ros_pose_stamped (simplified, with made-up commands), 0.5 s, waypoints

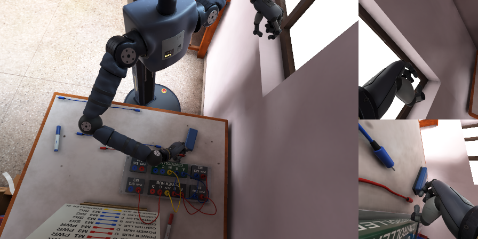R 522 -192 32, 63 34 -70, -47 88 0, 14, tips 17 26 106, 17 67 108, 6 43 74, -10 40 66, -21 39 59. L 386 212 537, 50 0 -87, -87 0 -50, 12, tips 17 -28 106, 17 -66 108, 6 -43 74, -10 -40 66, -21 -39 60. Base. Camera 552 -450 1044, -19 34 -92, 62 77 16
right_pose: {position: {x: 0.5217, y: -0.1916, z: 0.0318}, orientation: {x: -0.224, y: 0.894, z: 0.096, w: 0.377}}
right_gripper: {position: 0.0141}
right_thumb: {thumb_x: 0.0175, thumb_y: 0.0263, thumb_z: 0.1060}
right_index: {index_x: 0.0172, index_y: 0.0674, index_z: 0.1076}
right_middle: {middle_x: 0.0062, middle_y: 0.0433, middle_z: 0.0738}
right_ring: {ring_x: -0.0097, ring_y: 0.0402, ring_z: 0.0661}
right_little: {little_x: -0.0211, little_y: 0.0390, little_z: 0.0594}
left_pose: {position: {x: 0.3861, y: 0.2123, z: 0.5371}, orientation: {x: -0.683, y: 0.683, z: -0.183, w: 0.182}}
left_gripper: {position: 0.0120}
left_thumb: {thumb_x: 0.0171, thumb_y: -0.0278, thumb_z: 0.1060}
left_index: {index_x: 0.0173, index_y: -0.0663, index_z: 0.1081}
left_middle: {middle_x: 0.0061, middle_y: -0.0434, middle_z: 0.0745}
left_ring: {ring_x: -0.0100, ring_y: -0.0403, ring_z: 0.0662}
left_little: {little_x: -0.0215, little_y: -0.0392, little_z: 0.0596}
base: {forward: 0.0000, left: 0.0000, turn_left: 0.000}

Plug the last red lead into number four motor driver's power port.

right_pose: {position: {x: 0.5218, y: -0.1928, z: 0.0017}, orientation: {x: -0.225, y: 0.893, z: 0.096, w: 0.377}}
right_gripper: {position: 0.0145}
right_thumb: {thumb_x: 0.0174, thumb_y: 0.0261, thumb_z: 0.1060}
right_index: {index_x: 0.0172, index_y: 0.0669, index_z: 0.1076}
right_middle: {middle_x: 0.0062, middle_y: 0.0434, middle_z: 0.0740}
right_ring: {ring_x: -0.0098, ring_y: 0.0402, ring_z: 0.0662}
right_little: {little_x: -0.0209, little_y: 0.0390, little_z: 0.0595}
left_pose: {position: {x: 0.3865, y: 0.2123, z: 0.5371}, orientation: {x: -0.683, y: 0.683, z: -0.183, w: 0.183}}
left_gripper: {position: 0.0122}
left_thumb: {thumb_x: 0.0171, thumb_y: -0.0277, thumb_z: 0.1061}
left_index: {index_x: 0.0170, index_y: -0.0663, index_z: 0.1081}
left_middle: {middle_x: 0.0060, middle_y: -0.0431, middle_z: 0.0744}
left_ring: {ring_x: -0.0101, ring_y: -0.0402, ring_z: 0.0666}
left_little: {little_x: -0.0210, little_y: -0.0390, little_z: 0.0603}
